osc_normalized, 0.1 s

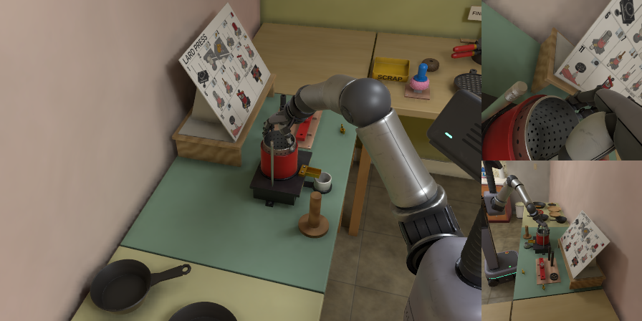R 358 -563 149, -2 0 -100, 71 -71 -2, 81, tips 12 -11 103, 17 89 104, 3 89 105, -10 85 102. Base. Camera 381 452 943, 6 -76 -65, -100 -4 -5

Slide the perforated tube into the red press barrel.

[0.000, 0.000, 0.000, 0.000, 0.000, 0.000, -1.00, 0.003, -0.040, -0.010, 0.000, 0.028, -0.009, 0.000, 0.025, -0.003, -0.003, 0.015, -0.003, 0.000, 0.000, 0.000]
